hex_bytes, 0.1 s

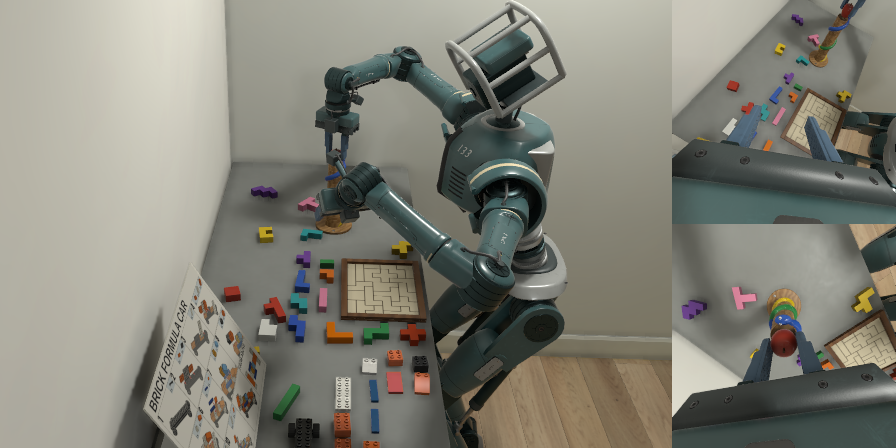R 30 906 1950, 0 100 0, 89 0 -46, 33. L 23 829 1477, -23 71 67, 94 0 33, 62. Base. Camera 1135, 2 50 87, 100 -3 0

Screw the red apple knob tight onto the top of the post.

800800800800800800BA680080080080080080070C800800800
